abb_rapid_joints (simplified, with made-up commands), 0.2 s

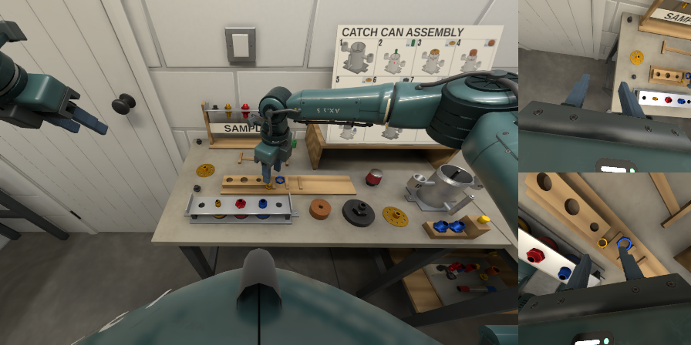R joints 96 16 -105 82 -83 78 9, 496 -38 73, 0 0 -100, 82 -57 0, 48. L joints 77 78 -50 120 -96 91 34, 442 347 262, 49 -4 -87, -10 -100 -1, 50. Torso joints 403. Base. Head 0 46. Camera 110 0 472, 70 0 -72, 0 -100 0
T_ROB_R: MoveAbsJ [95.7,15.7,-104.9,82.0,-82.7,77.7,9.3], v10, fine, tool0;
T_ROB_R: g_MoveTo 47.7;
T_ROB_L: MoveAbsJ [77.0,77.7,-49.7,120.0,-96.2,91.4,34.1], v10, fine, tool0;
T_ROB_L: g_MoveTo 50.0;
Set_torso [402.7];
Set_base [0.0,0.0,0.0];
Set_head [0.0,45.7];

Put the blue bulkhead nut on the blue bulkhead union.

T_ROB_R: MoveAbsJ [93.9,16.9,-104.5,78.5,-83.6,77.7,-12.7], v150, fine, tool0;
Set_base [-0.2,0.0,0.0];
Set_head [-0.1,45.7];
